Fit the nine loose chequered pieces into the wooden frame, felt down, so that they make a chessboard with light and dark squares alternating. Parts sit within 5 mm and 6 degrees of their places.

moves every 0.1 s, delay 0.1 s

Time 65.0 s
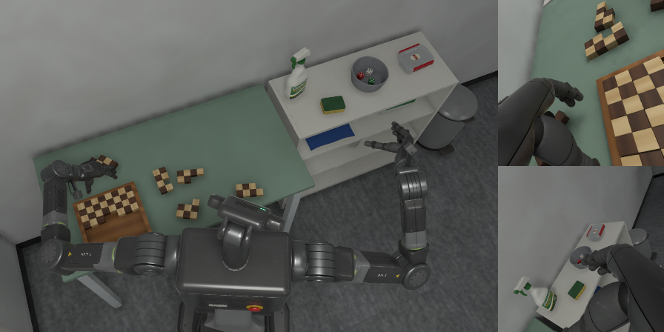C563 R613797431443544569580509560096t515488623i521606624m504606625r487607622l472604602e634840341 L377897436502600500425502434094t515508624i524399625m506399625r490460565l479461559e375841349

L484506548501478501500
L488510537501483501500
L492512526501488501500
L496513513
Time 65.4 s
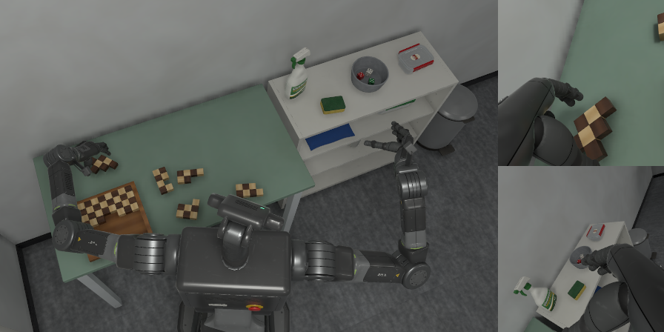C563 R612797432443544569580509560096t515488623i521606624m504606625r487607622l472604602e634840341 L370900458502600501450502413095t515508624i524398625m506398625r490460566l479461559e382845367

L499510504
L499505500
hold
hold
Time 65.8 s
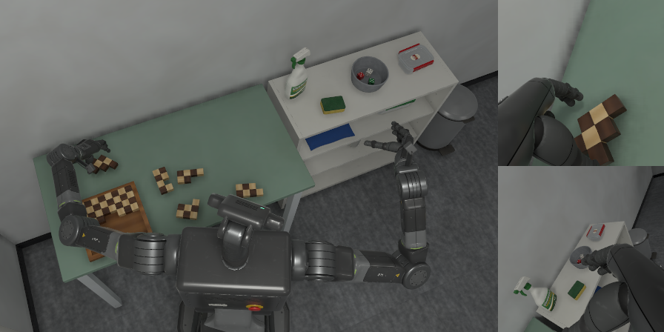C563 R612797432443544569580509560096t515488623i521606624m504606625r487607622l472604602e634840341 L370903460501600501453502412095t515508624i524398625m506398625r490460566l479461559e383847369

hold
L501504500500499500500t500497500i500503500m500503500
L501508500t500495500i500505500m500505500
L501511500t500495500i500505500
L501511500500500501500t500495500i500505500m500505500
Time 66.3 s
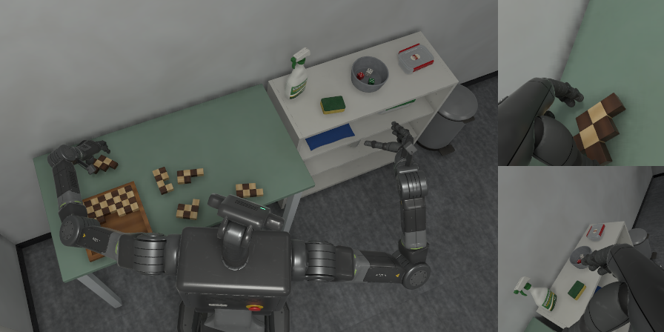C563 R613797431443544569580509560096t515488623i521606624m504606625r487607622l472604602e634840341 L370906460501600501454502411087t515504624i524403625m506402625r490460566l479461559e384848369

L500510500t500495500i500505500m500505500
L500507500t500495500i500505500m500505500
L501504500t500501500i500505500m500505500
L501502500t500502500i500505500m500505500
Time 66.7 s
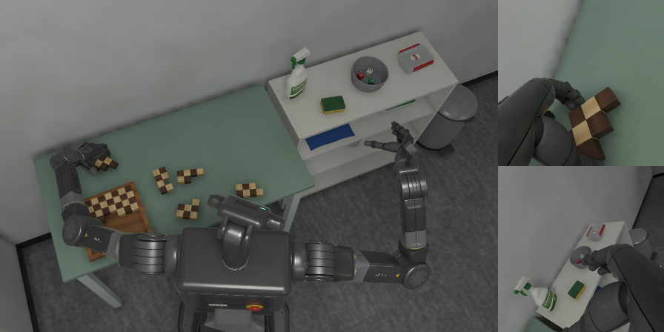C563 R613797431443544569580509560096t515488623i521606624m504606625r487607622l472604602e634840341 L370909460500600501454501411077t515499624i524408625m506407625r490460566l479461559e385849370

L500501500i500499500m500505500
Li500498500m500505500
Lt500498500i500501500m500501500
Lt500491501i500506500m500503500r500500499
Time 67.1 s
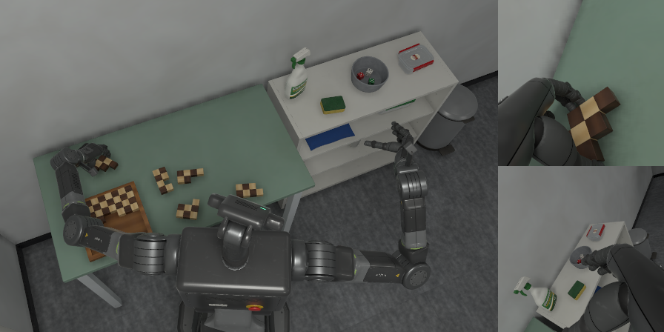C563 R613797432443544569580509560096t515488623i521606624m504606625r487607622l472604602e634840341 L370910460500600501454501411077t515502624i524409625m506411625r490460566l479461559e385849370

Lt500483501i499509500m500506499r500500497l501499498
Lt500480501i499509500m500508499
Lr500500497l501500497
Li500510500m500509499r500500497l500500498
Lt501482500l500500498
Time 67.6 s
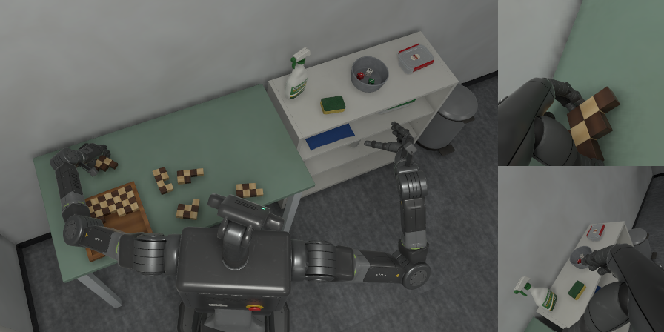C563 R613797431443544569580509560096t515488623i521606624m504606625r487607622l472604602e634840341 L370910460500600501454501411072t515499625i524412625m506412625r490459563l479461557e385849370

L500494500r500500497l500500498
L501487500i499509500l500499498
L502481499500496500500
L503477498500491500500r500499497l500499498
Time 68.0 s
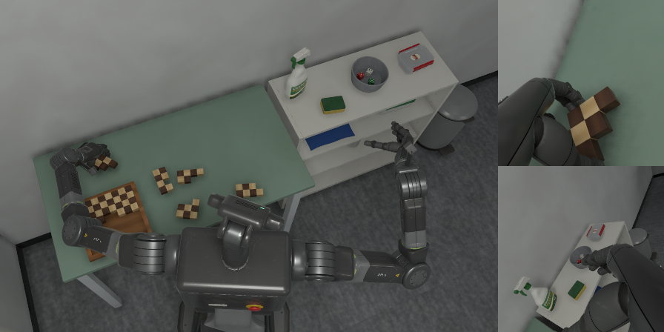C563 R612797432443544569580509560096t515488623i521606624m504606625r487607622l472604602e634840341 L370908460500600501454501411072t515499625i524412625m506412625r490460560l479461554e384848369

L505474496500486500500
L507473495500482500500
L509475494499477499500r500499498l500499499e484483476
L510480493499474499500e486483478
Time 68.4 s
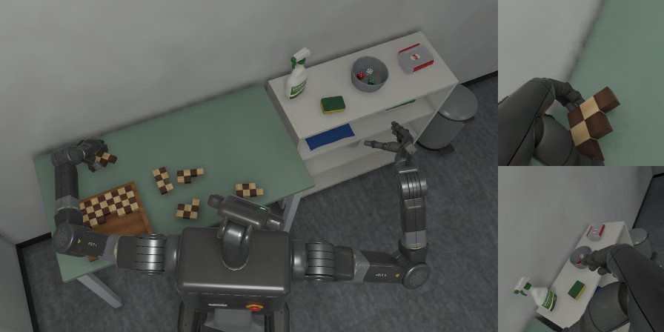C563 R612797432443544569580509560096t515488623i521606624m504606625r487607622l472604602e634840341 L372898458500600501472501404072t515499625i524412625m506412625r490459557l478460552e379845360

L511488493500473499500e492490483
L512495494500472500500
L511499494500472500500
L510499495500473499500
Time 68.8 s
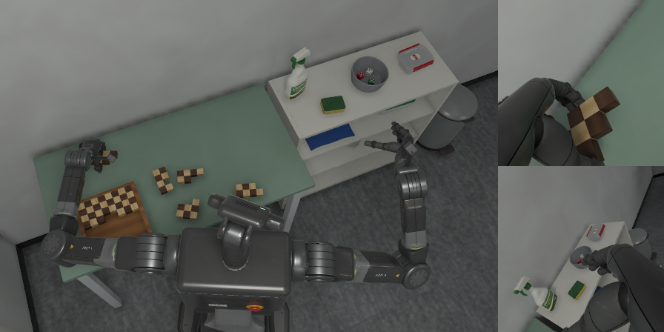C563 R613797431443544569580509560096t515488623i521606624m504606625r487607622l472604602e634839341 L376892455500600500510500401072t515499625i524412625m506412625r490458556l478459551e375840353

L509499495500475499500
L508499495500478500500
L506500496499483500500
L504499498499488500500
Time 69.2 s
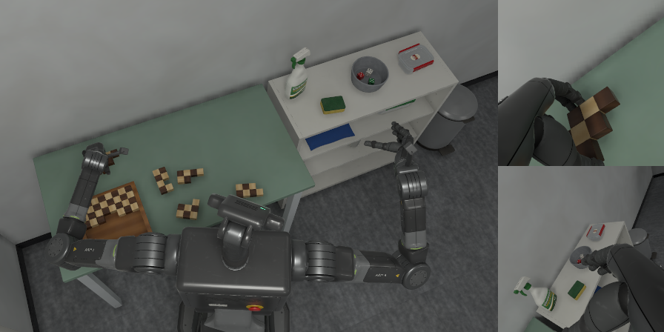C563 R613797431443544569580509560096t515488623i521606624m504606625r487607622l472604602e634840341 L380892452500600501545500411072t515499625i524412625m506412625r490458556l478459551e378845352

L502499500500494500500
L501500500
hold
hold
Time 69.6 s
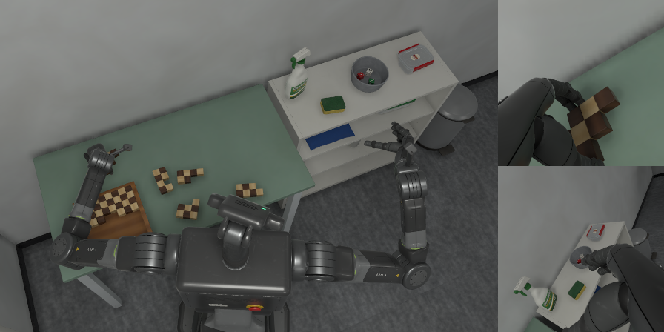C563 R613797431443544569580509560096t515488623i521606624m504606625r487607622l472604602e634840341 L381892452500600500555500416072t515499625i524412625m506412625r490458556l478459551e379847353

hold
hold
B500497504
B499487516
B498474533
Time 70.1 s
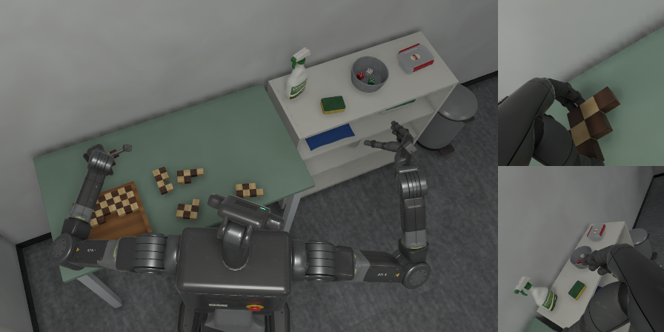C563 R612797432442544569579509560096t515488623i521606624m504606625r487607622l472604602e634840341 L380892451500600500555500417072t515499625i524412625m506412625r490458556l478459551e379847353

B497461549
B497453560
B497447566
B498446568
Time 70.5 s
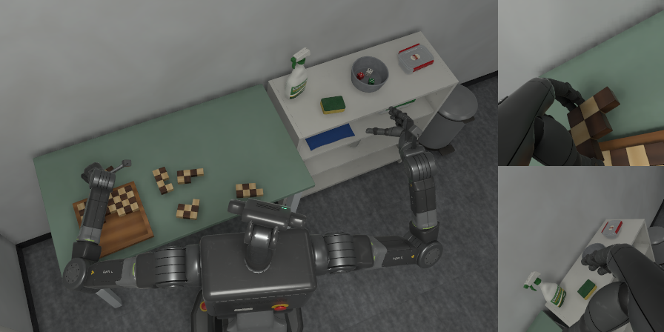C563 R614797446433544559569509572096t515488623i521606624m504606625r487607622l472604602e647840357 L382892429500600500567500426072t515499625i524412625m506412625r490458556l478459551e393847335

B498449564
B498457556
B498468541
B499481525
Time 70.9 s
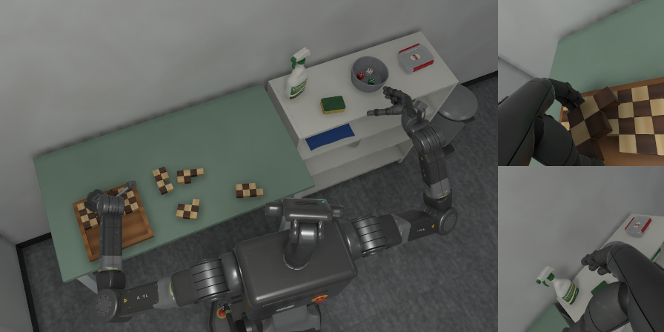C563 R614798463423544546555510583096t515488623i521606624m504606625r487607622l472604602e662839383 L388891405500600500579500439072t515499625i524412625m506412625r490458556l478459551e416847313

hold
hold
hold
hold
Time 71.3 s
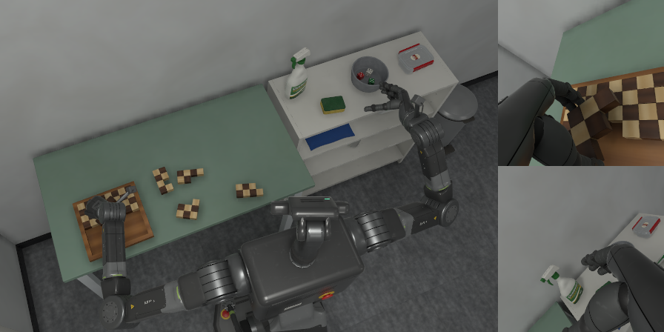C563 R611797465422544544553509584096t515488623i521606624m504606625r487607622l472604602e664839389 L388892401500600500581500441072t515499625i524412625m506412625r490458556l478459551e422847309

hold
hold
hold
hold
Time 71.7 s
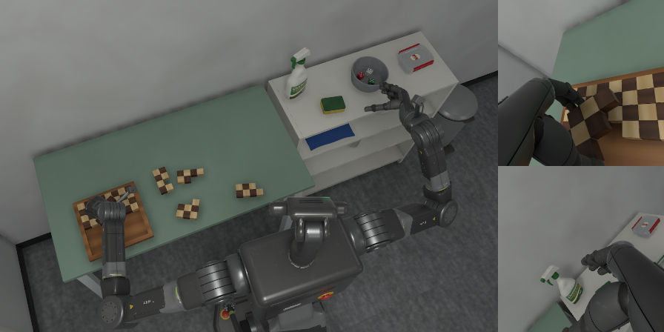C563 R612797466422544544553509584096t515488623i521606624m504606625r487607622l472604602e664840389 L388892402500600500581500441072t515499625i524412625m506412625r490458556l478459551e422847309

hold
L501500500500496500500
L504500499500491500500
L507501499500486500500
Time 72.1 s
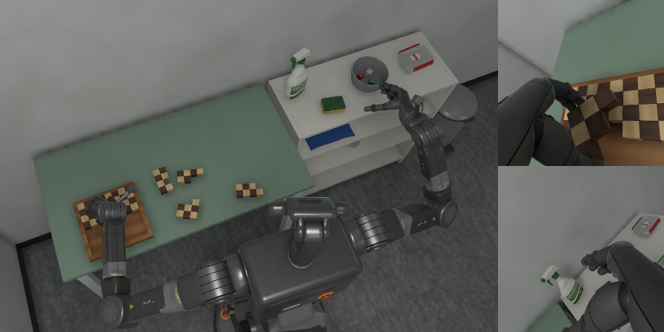C563 R612797466422544544553509584096t515488623i521606624m504606625r487607622l472604602e664840389 L388892402500600500583500444072t515499625i524412625m506412625r490458556l478459551e422848309

L508503499500481500500
L509506499500477500500
L510509498500474500500
L511509497500473500500
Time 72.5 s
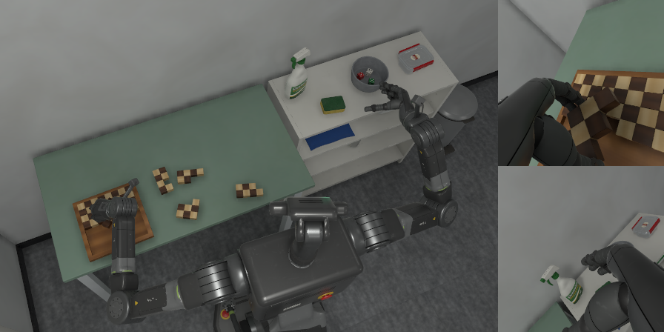C563 R612797466422544544553509584096t515488623i521606624m504606625r487607622l472604602e664840389 L392894401500600501596500471072t515499625i524412625m506412625r490458556l478459551e425854314

L512508497499472500500
L511504497499472500500
L511502498499473500500
L510500498500476500500
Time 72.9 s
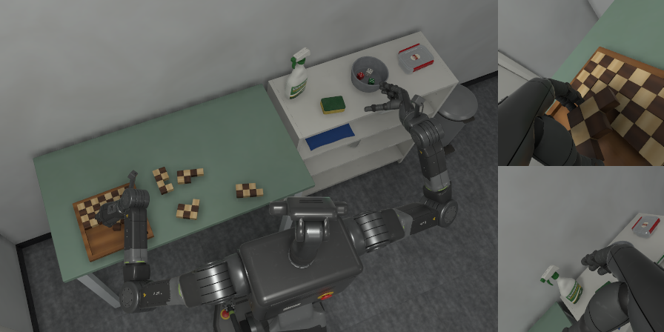C563 R612797466422544544553509584096t515488623i521606624m504606625r487607622l472604602e664840389 L397897399500600500599500511072t515499625i524412625m506412625r490458556l478459551e432862323

L509501498500479500500
L506505498499483500500e506504514
L504509498499489500500e505503509
L501509499500494500500
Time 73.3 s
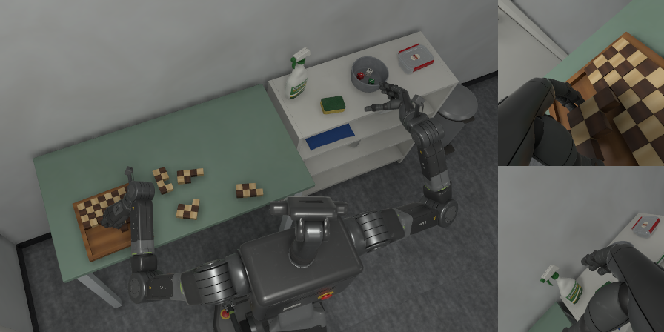C563 R612797466422544544553509584096t515488623i521606624m504606625r487607622l472604602e664840389 L400899398500600500592500539072t515499625i524412625m506412625r490458556l478459551e436865331

L500507499500498500500
L500504500
L500501500
hold
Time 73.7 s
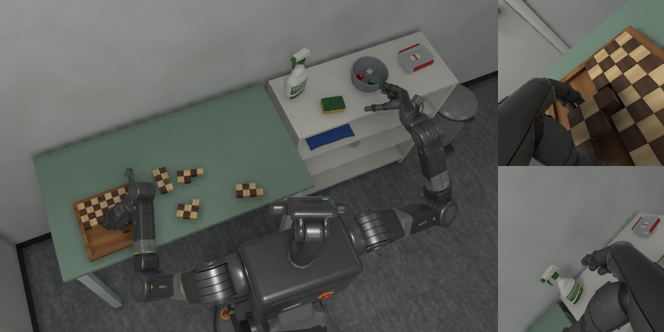C563 R612797466422544544553509584096t515488623i521606624m504606625r487607622l472604602e664840389 L401901398500600500591500542072t515499625i524412625m506412625r490458556l478459551e437866332

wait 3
L500501501
L500503501
L500504501
L500504500
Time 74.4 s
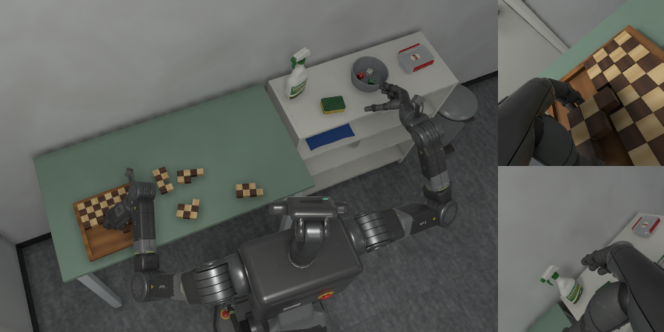C563 R612797466422544544553509584096t515488623i521606624m504606625r487607622l472604602e664840389 L401902398500600500591500542072t515499625i524412625m506412625r490458556l478459551e438866332

L500505500
L499505500
L500504500
L500503501
